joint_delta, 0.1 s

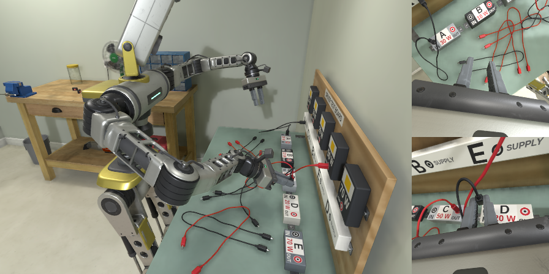R joints 72 28 -101 97 1 -54 97, 583 -36 950, 87 25 -43, 25 -97 -7, 12. L joints 89 82 -79 98 -76 77 -30, 452 391 1083, 31 -31 -90, -72 -70 0, 27. Torso joints 465. Base. Camera 491 -785 1474, -22 87 -44, 97 24 -3

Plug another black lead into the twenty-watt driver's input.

R500499499500502497500488 L500500500499501500499500
